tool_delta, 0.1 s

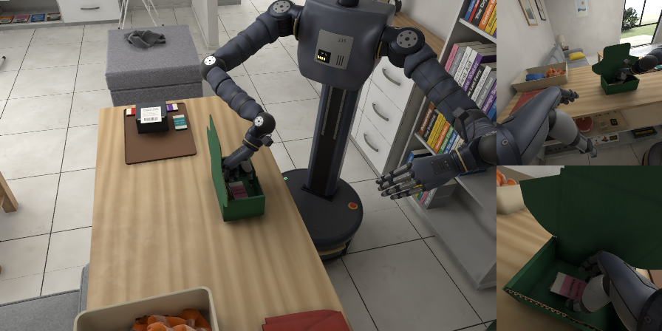R -12 882 878, 9 93 -36, -97 0 -24, 41, tips 15 8 125, 15 85 126, 7 43 74, -10 40 66, -21 39 59. L 398 663 699, -32 86 39, 90 14 41, 96, tips 15 12 123, 21 -106 124, 4 -106 125, -13 -107 122, -28 -104 102. Base. Camera 927, 2 67 74, 100 -3 0

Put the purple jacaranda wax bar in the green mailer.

R512500470t500500500i500500500m500500500r500500500l500500500 L500500500i500500500m500500500r500500500 B500500500
